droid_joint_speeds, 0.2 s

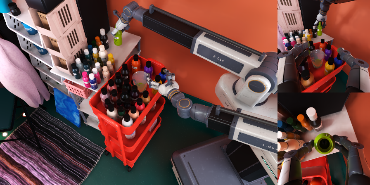R joints 59 88 261 0 -57 90, 469 -856 915, 26 -43 -86, -85 -52 0, 44, tips 0 -30 145, 12 30 147, -12 33 146. L joints -49 75 65 90 -34 -9, 380 -422 978, 9 -97 -22, -100 -10 0, 74, tips 0 46 146, 12 -45 147, -12 -45 147. Torso joints 648. Camera 668 144 1763, -18 -52 -83, -95 32 0

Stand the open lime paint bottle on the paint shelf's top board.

[0.00, -0.25, 0.011, 0.00, 0.25, 0.00, 0.76, 0.000, 0.000, 0.000, 0.000, 0.000, 0.000, 0.000, 0.000, 0.000, 0.00, 0.00, 0.000, 0.00, 0.00, 0.00, 0.41, 0.000, 0.000, 0.000, 0.000, 0.000, 0.000, 0.000, 0.000, 0.000, 0.000]
